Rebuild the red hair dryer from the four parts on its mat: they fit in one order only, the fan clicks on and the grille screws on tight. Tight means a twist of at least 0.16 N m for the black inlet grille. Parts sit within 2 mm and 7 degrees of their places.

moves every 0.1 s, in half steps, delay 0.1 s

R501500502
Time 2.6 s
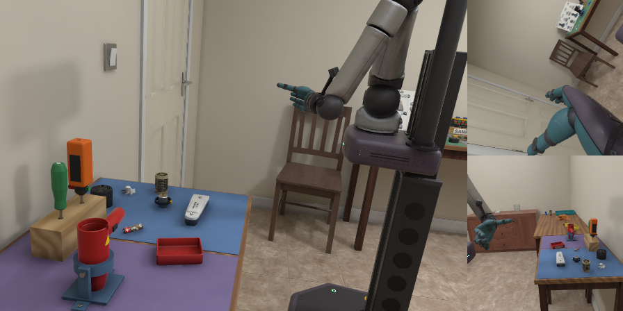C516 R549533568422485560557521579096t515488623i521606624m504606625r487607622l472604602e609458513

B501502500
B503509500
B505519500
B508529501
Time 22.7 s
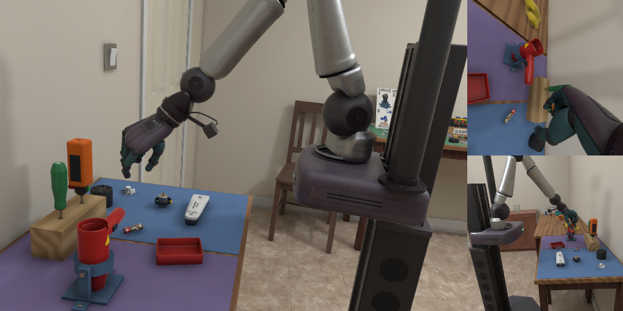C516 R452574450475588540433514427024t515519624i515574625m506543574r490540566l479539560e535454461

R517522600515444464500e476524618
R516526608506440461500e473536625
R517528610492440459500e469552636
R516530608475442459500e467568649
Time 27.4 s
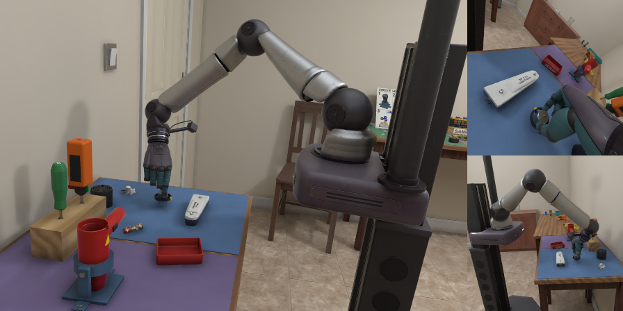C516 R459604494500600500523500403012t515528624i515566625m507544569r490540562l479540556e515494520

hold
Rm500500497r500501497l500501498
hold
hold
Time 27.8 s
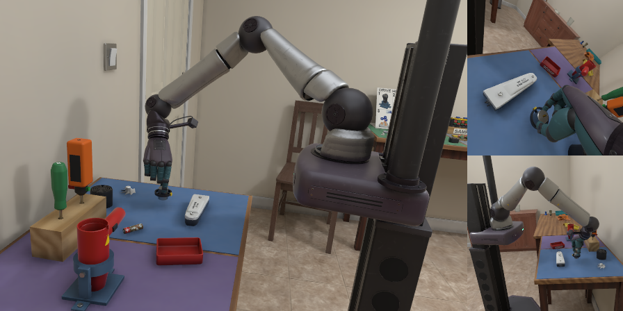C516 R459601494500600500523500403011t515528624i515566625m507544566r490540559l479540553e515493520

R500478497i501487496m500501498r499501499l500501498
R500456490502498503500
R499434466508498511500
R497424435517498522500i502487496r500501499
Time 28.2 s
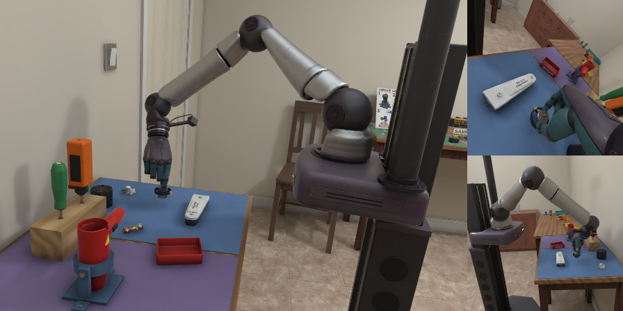C516 R458599493500600500523500403012t515528624i515566625m507544563r490542557l478542551e516491520

R494424402529496538500
R492428379535494551500
R490434363533494555500
R487438355524492552500
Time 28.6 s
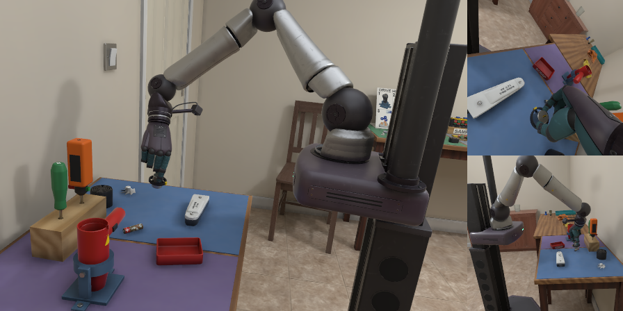C516 R457587481483598513524517404012t515528624i515565625m507545563r490542556l478542551e522476510

R484442352510490540500
R482444352499490526500e504466432
R480448350492488516500e490482440
R479450351489488508500
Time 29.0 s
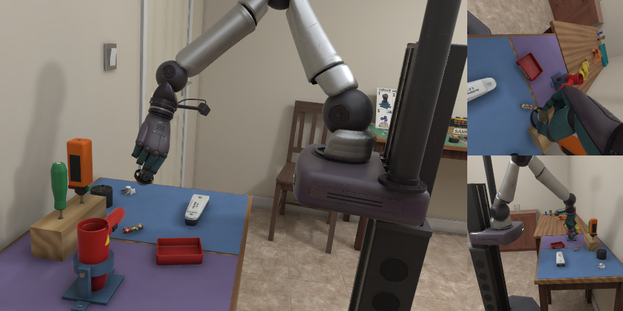C516 R453578458459589520523531408012t515528624i515565625m507545563r490542556l478542550e527464497

R478452350487488502500
R478454350486490491500
R474458352483490470500
R471462354481492452500
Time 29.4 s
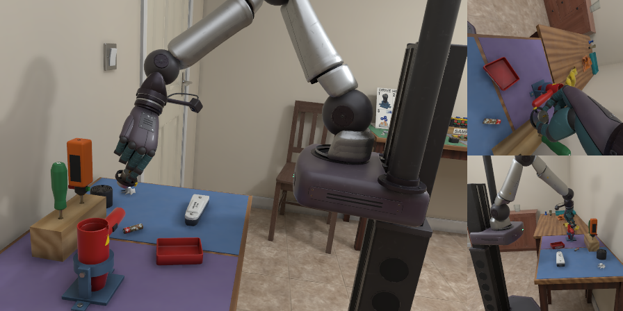C516 R450570434457589512528526407012t515528624i515565625m507545563r490542556l478542550e523464488

R469470361482494439500
R470482370484494435500
R476502391489496446500
R484522415494496462500
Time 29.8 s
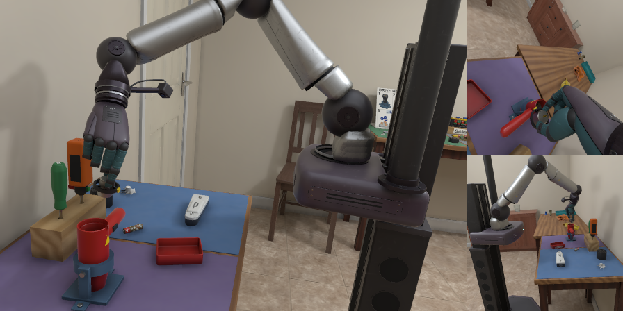C516 R446565410484599502536507407012t515528624i515565625m507545563r490542556l478542550e507475479

R492538449497498480500
R498544474
R501542492
R502534499
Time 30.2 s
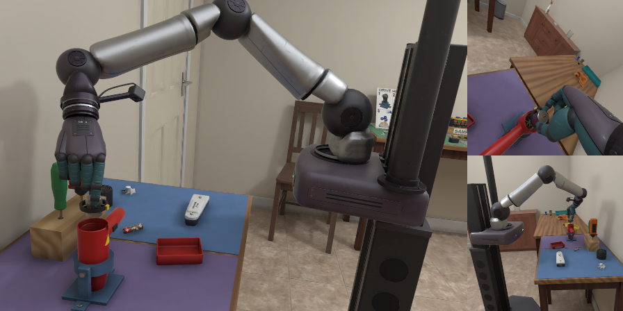C516 R445570399502600500538499408012t515528624i515565625m507545563r490542556l478542550e497487471

R503522500
R501512502
R501504502
hold
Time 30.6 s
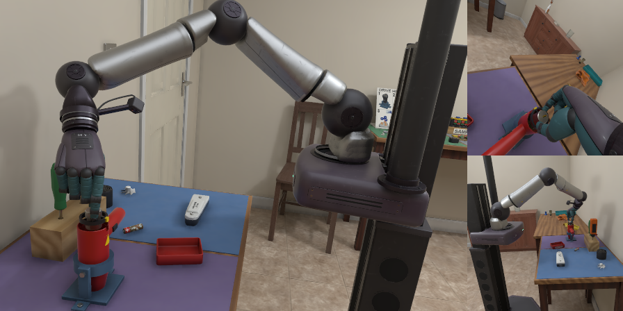C516 R444575399502600499538499408012t515528624i515565625m507545563r490542556l478542550e495489471

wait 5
R504498502
R505498504
hold
hold
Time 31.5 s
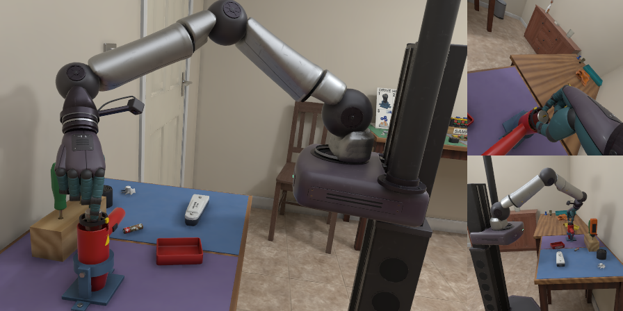C516 R445576399502600499538499408012t515528624i515565625m507545563r490542556l478542550e495489471

hold
R501498502
hold
R500500500503500500500
R500504500
R503508500
R503510500
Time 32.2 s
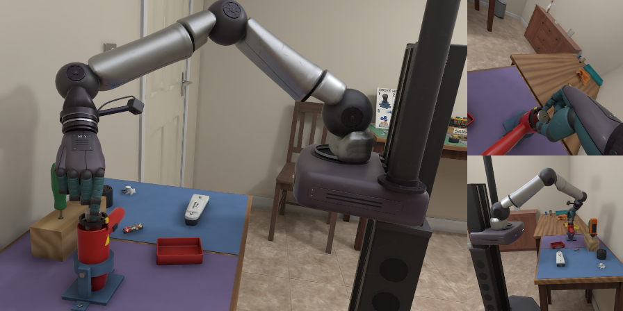C516 R444576399501600500538500408012t515528624i515565625m507545563r490542556l478542550e495489470

R504510502
R503510500
R503512500
R503512500
